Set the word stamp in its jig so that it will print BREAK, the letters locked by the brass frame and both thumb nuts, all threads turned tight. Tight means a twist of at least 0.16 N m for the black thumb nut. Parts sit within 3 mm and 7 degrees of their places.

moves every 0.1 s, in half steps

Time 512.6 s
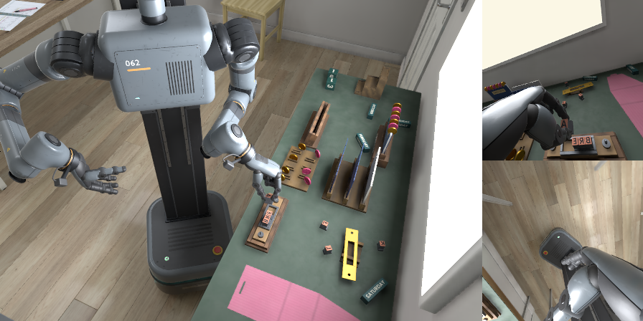C548 R411700414588540527456589511096t517487622i529606623m506607625r482607621e325659467 L522712412511594469401512502003t516468623i525441625m506455563r486458556e502691514

hold
L500500498
L492498492500504500500
L484496483502506500500
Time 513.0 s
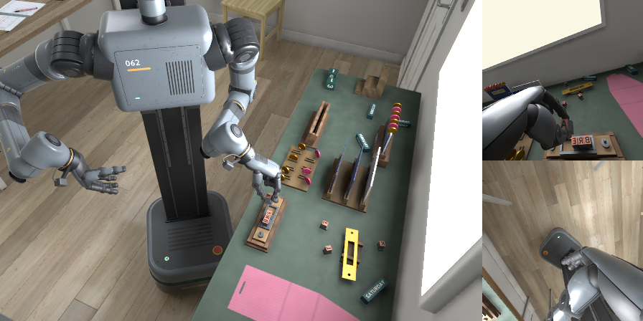C548 R411700414588540527456589511096t517487622i529606623m506607625r482607621e325659467 L521712411510594469401512504003t516468623i525441625m506455563r486458556e502691513

L481500480500506500500
L481502480498508500500
L489502488
hold
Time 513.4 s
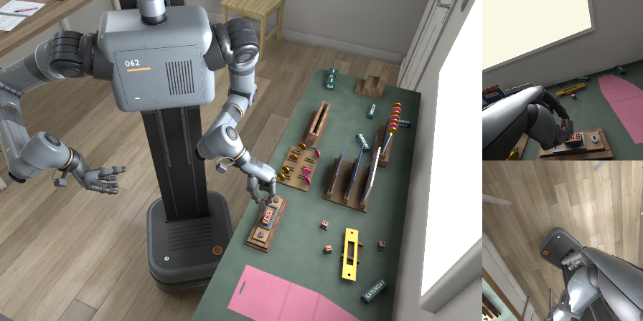C548 R411700414588540527456589512096t517487622i529606623m506607625r482607621e325659467 L518712407509594468401512508003t516468623i525441625m506455563r486458556e502693510

hold
hold
hold
B500500506
B500500520
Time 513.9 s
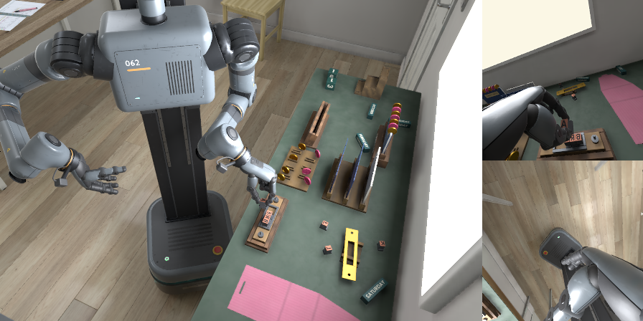C548 R412700414587540528456589511096t517487622i529606623m506607625r482607621e325659467 L518712408509594468401512507003t516468623i525441625m506455563r486458556e502693511

B500500538
B500500550
R504500499 L502502502 B500500551
B500500541
